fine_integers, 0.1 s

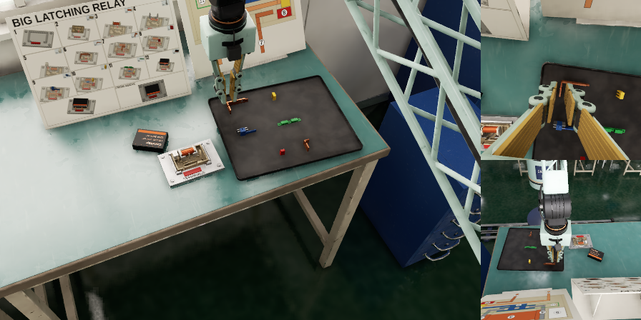R 967 64 67, 0 0 -100, -7 -100 0, 17. Camera 134 393 975, 54 -24 -81, -38 -92 2
96742,6350,6691,31378,-1157,-18,1736

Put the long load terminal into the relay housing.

96104,6406,4911,31374,-1296,-11,1733
